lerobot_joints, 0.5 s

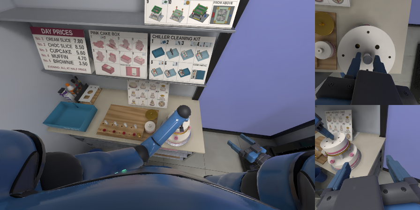R joints 78 -1 107 70 -111 -80, 331 -464 291, 81 42 -41, 46 -89 0, 94. L joints -45 21 93 -11 -97 31, 481 -132 243, 32 -6 -94, -20 -98 0, 34. Torso joints 845. Base. Camera 102 5 940, 58 4 -82, 7 -100 0
{"right_j1.pos": 78.5, "right_j2.pos": -0.5, "right_j3.pos": 107.3, "right_j4.pos": 70.2, "right_j5.pos": -110.6, "right_j6.pos": -80.5, "right_grip.pos": 100, "left_j1.pos": -45.3, "left_j2.pos": 20.6, "left_j3.pos": 92.7, "left_j4.pos": -10.7, "left_j5.pos": -97.1, "left_j6.pos": 31.2, "left_grip.pos": 36, "t1.pos": 845.0, "forward.pos": 0.0, "left.pos": 0.0, "turn_left.pos": 0.0}

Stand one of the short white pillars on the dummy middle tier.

{"right_j1.pos": 78.5, "right_j2.pos": -0.6, "right_j3.pos": 107.3, "right_j4.pos": 70.2, "right_j5.pos": -110.6, "right_j6.pos": -80.5, "right_grip.pos": 100, "left_j1.pos": -45.0, "left_j2.pos": 21.4, "left_j3.pos": 96.3, "left_j4.pos": -10.8, "left_j5.pos": -101.5, "left_j6.pos": 30.1, "left_grip.pos": 36, "t1.pos": 845.1, "forward.pos": 0.2, "left.pos": 0.0, "turn_left.pos": 0.0}
